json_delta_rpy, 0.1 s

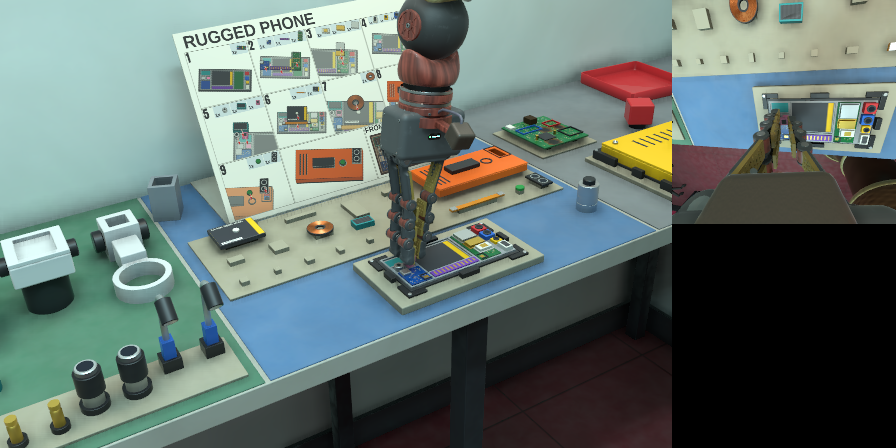R 383 411 43, -8 15 -99, 11 -98 -16, 12. Camera -375 778 545, 83 -29 -48, -36 -93 -6

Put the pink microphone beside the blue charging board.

{"arm": {"position": {"x": -0.5, "y": -0.7, "z": -0.8}, "rotation": {"roll": 0.0, "pitch": 0.7, "yaw": 0.0}, "grip": 0.08}}
